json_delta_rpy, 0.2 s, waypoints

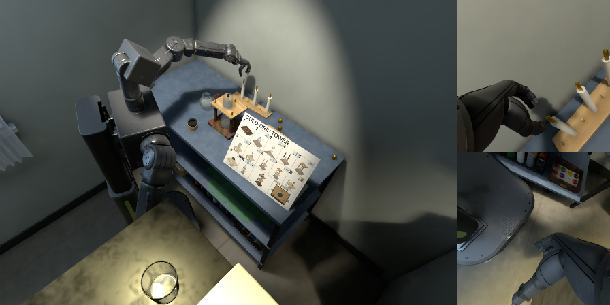R -48 -299 439, -62 8 -78, 78 0 -62, 81, tips 13 -10 103, 18 89 104, 3 90 105, -11 90 102, -24 88 86. L 714 370 990, 8 3 -100, -97 -24 -9, 32, tips 13 -17 105, 20 -62 105, 5 -62 105, -8 -34 55, -18 -33 50. Base. Camera 25 -834 1952, 29 56 -78, 91 -41 4

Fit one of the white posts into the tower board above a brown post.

{"right": {"position": {"x": 0.0, "y": 0.0, "z": -0.3}, "rotation": {"roll": 0.0, "pitch": -0.1, "yaw": 0.0}, "thumb": {"thumb_x": -0.1, "thumb_y": 0.0, "thumb_z": 0.0}, "ring": {"ring_x": 0.0, "ring_y": -0.1, "ring_z": 0.0}}, "left": {"position": {"x": 4.8, "y": 4.1, "z": -20.0}, "rotation": {"roll": 0.2, "pitch": -0.9, "yaw": 0.0}, "thumb": {"thumb_x": 0.1, "thumb_y": -0.1, "thumb_z": 0.0}, "index": {"index_x": 0.2, "index_y": -0.4, "index_z": -0.2}, "ring": {"ring_x": 0.0, "ring_y": -0.6, "ring_z": -0.1}, "little": {"little_x": -0.5, "little_y": -0.1, "little_z": -0.7}}, "base": {"forward": 0.0, "left": 0.1, "turn_left": 0.0}}
